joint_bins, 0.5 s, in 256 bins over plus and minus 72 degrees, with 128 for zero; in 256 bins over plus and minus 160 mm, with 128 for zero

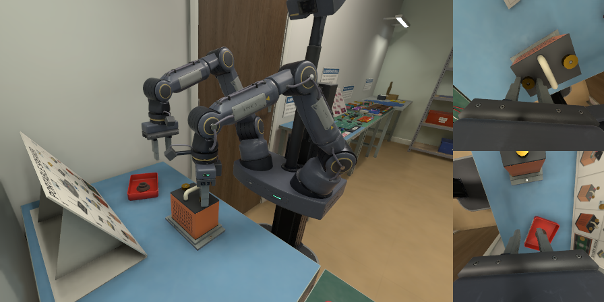R joints -14 29 -13 80 -14 73 101, 518 -232 177, 0 0 -100, 100 -7 0, 34. L joints -47 53 -39 71 12 71 159, 531 12 133, 0 0 -100, -58 -82 0, 32. Torso joints 447. Base. Camera 859 395 499, -67 -63 -40, -70 71 6

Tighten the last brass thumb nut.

128 128 128 128 128 128 128 78 128 128 128 128 128 128 130 47 128 128 128 128
